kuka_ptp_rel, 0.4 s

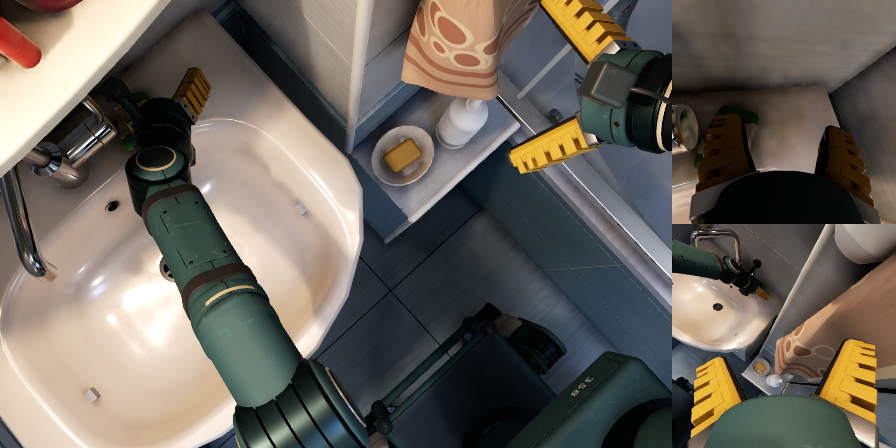R joints 17 -8 18 124 7 17 116, 508 -203 641, 73 25 -64, 60 -69 41, 87. L joints -12 78 -21 52 67 19 114, 838 28 289, 65 -37 -66, -34 -92 17, 71. Torso joints 104. Camera 491 31 1171, 7 -7 -100, -67 -74 0

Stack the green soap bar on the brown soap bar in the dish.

R: PTP_REL {A1 0.00, A2 0.07, A3 -0.02, A4 -0.05, A5 0.02, A6 0.00, A7 -0.04}
L: PTP_REL {A1 -1.02, A2 0.97, A3 0.03, A4 -0.40, A5 0.07, A6 -0.98, A7 0.82}
L: GRIP(69.9)
